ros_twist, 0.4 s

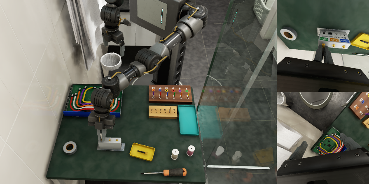R 456 12 236, 0 0 -100, 0 100 0, 110. L 821 279 92, 34 19 -92, -49 87 0, 8. Camera 1111 762 1077, -47 -42 -77, -66 75 0

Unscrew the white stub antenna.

right_twist: {linear: {x: 0.000, y: 0.000, z: 0.000}, angular: {x: 0.00, y: 0.00, z: 0.00}}
right_gripper: {position: 0.110}
left_twist: {linear: {x: 0.001, y: 0.001, z: 0.002}, angular: {x: -0.01, y: 0.00, z: -0.55}}
left_gripper: {position: 0.020}
